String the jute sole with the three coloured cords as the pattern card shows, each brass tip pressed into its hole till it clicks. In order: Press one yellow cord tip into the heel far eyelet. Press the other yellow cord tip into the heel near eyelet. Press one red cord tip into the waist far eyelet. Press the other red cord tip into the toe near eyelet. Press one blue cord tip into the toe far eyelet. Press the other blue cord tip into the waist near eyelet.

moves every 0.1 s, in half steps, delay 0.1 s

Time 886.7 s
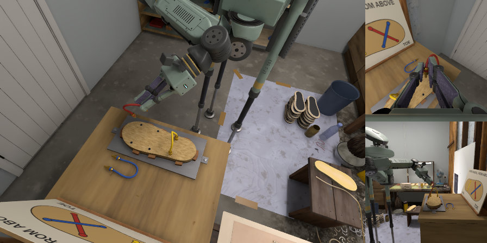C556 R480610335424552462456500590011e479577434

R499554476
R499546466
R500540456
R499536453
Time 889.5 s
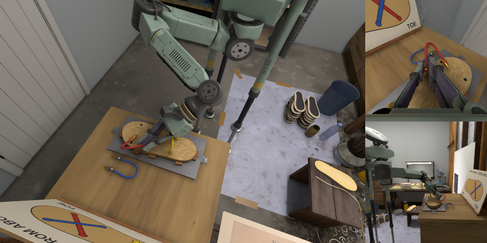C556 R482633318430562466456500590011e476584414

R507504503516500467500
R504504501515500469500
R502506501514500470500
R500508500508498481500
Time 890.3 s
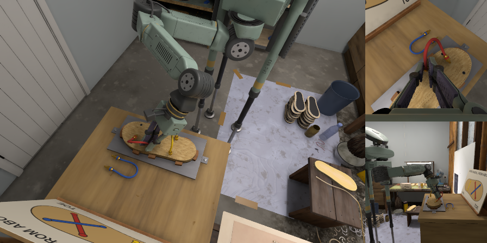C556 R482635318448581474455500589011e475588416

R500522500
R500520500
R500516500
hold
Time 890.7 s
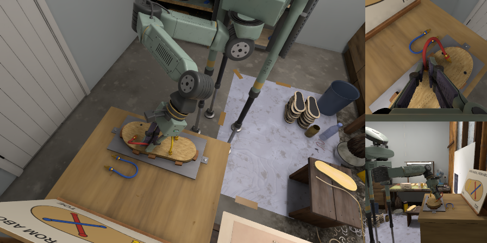C556 R482636318448581474455500589011e475588416

hold
R500508500
R500502500503500497513
R500500500
hold
R500498500
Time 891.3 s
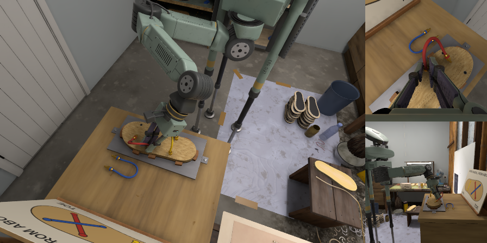C556 R482636318449582475455500589020e475588416

R500496500
R507484503498500499500
R512468507500498497500
R512454510506488492500
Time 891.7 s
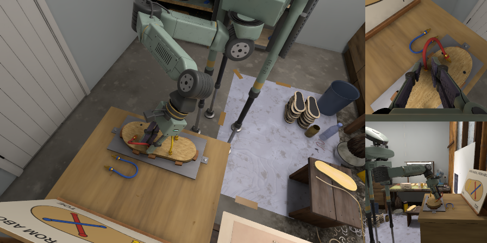C556 R484632319450582474455501589024e475586416

R506448508512474489500
R497450507516462487500
R485454509519454490500
R471464513519446490500
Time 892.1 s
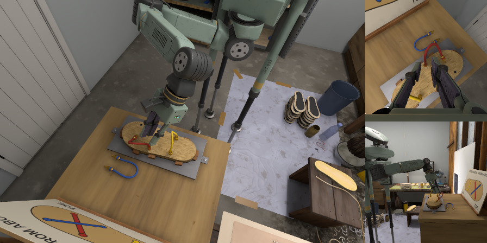C556 R484622321462588472437497577024e475584421

R463478514516444490500
R458492517513448490500
R461502517509452492500
R463514514506460492500
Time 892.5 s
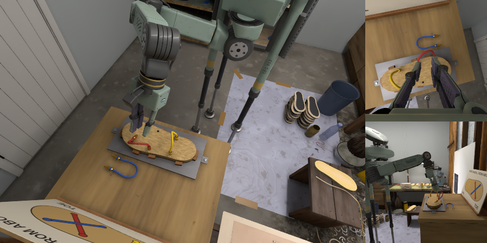C556 R475618325482594471409496542024e474590427

R467524512503466493500
R477528510502480494500
R488526506501492496500
R496516502
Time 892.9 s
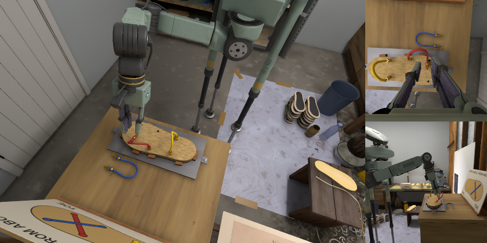C556 R470623327491595471404500527024e473596430

hold
hold
R500500500
R500504500
R500514497
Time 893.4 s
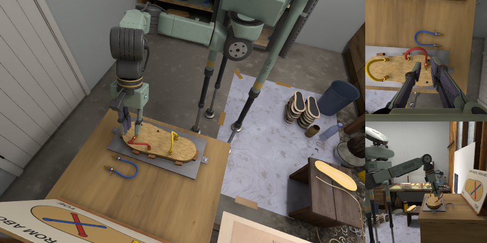C556 R469625327492595470404500526024e473597430

R498526493500498500500
R498532490497496500500
R498532493
R500528497
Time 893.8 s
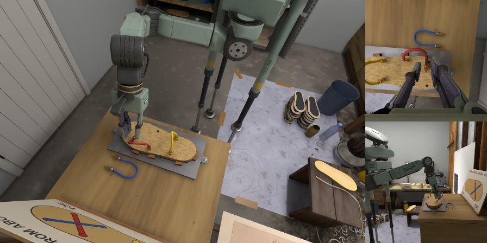C556 R469631325492595469403500525024e473600430

R498522499
R498516499
R500512500500500500476
hold
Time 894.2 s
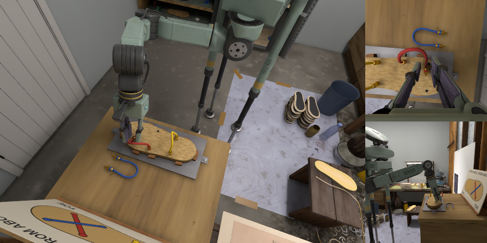C556 R469635325492595469403500525024e473602431

R500502500
hold
hold
hold
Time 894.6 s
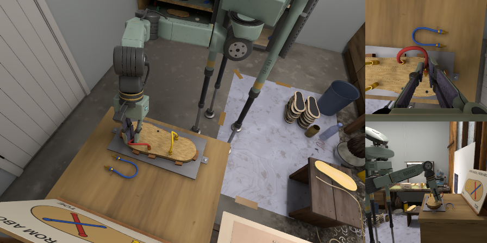C556 R469635325492595469403500525011e473602431

hold
hold
R502498501
R502484504497498500500
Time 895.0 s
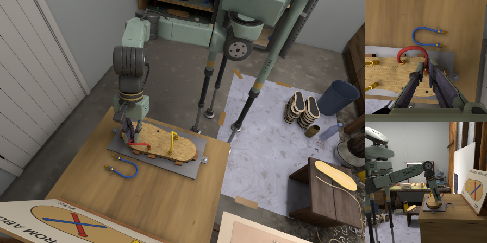C556 R469635325492595469403500525011e473602431

R502472507492496501500
R503470513482492500500
R505476519470490502500
R505482525463488504500
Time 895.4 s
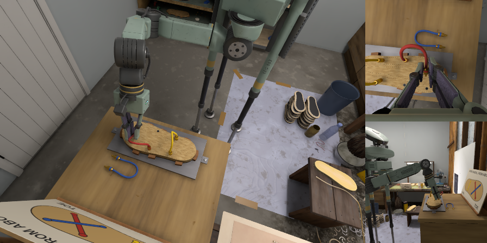C556 R470630327493591460402501520011e474606439

R506488528461486504500e522584577
R506492531461486504500
R507496529462488505500
R507500529467490506500
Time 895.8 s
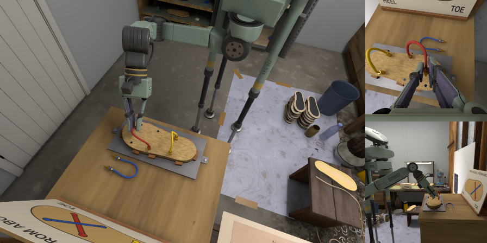C556 R471627333495576435401502510011e480625456

R507508526475492505500
R505516519483496502500
R503520513492498501500
R502516507
